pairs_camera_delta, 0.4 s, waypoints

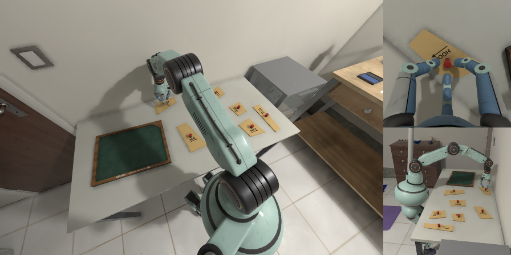R -188 -189 879, 0 55 84, -71 59 -39, 33, tips 0 -24 146, 21 13 147, -21 13 147. Base. Camera 680, 0 -55 -83

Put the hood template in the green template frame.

position x=-4 y=+14 z=+22 rotation rx=+0.1 ry=-0.1 rz=+0.1 grip=-6 thumb thumb_x=+0 thumb_y=+4 thumb_z=+0 index index_x=-5 index_y=-3 index_z=+0 middle middle_x=+5 middle_y=-3 middle_z=+0
